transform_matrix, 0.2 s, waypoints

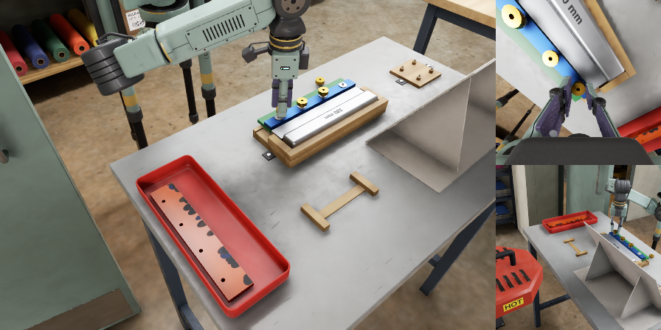R 639 126 84, 0 0 -100, 87 -49 0, 24. Base. Camera 1213 -238 603, -62 30 -73, 45 89 -1
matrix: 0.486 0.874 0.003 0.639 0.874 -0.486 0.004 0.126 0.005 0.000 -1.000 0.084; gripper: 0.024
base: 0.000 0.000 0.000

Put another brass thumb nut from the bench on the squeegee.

matrix: 0.486 0.874 0.000 0.637 0.874 -0.486 0.001 0.122 0.001 -0.001 -1.000 0.077; gripper: 0.015
